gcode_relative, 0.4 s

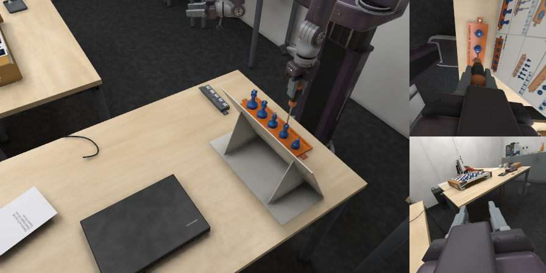R 417 -456 254, 79 -60 -9, -61 -80 0, 50. L 386 217 238, -1 0 -100, 99 -11 -1, 29. Base. Camera 1100 761 942, -36 -56 -75, -85 53 0

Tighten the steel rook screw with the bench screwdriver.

T2 G91 G1 X-0.2 Y-0.9 Z0.1 A0.4 B-0.4 C49.4 S27.5
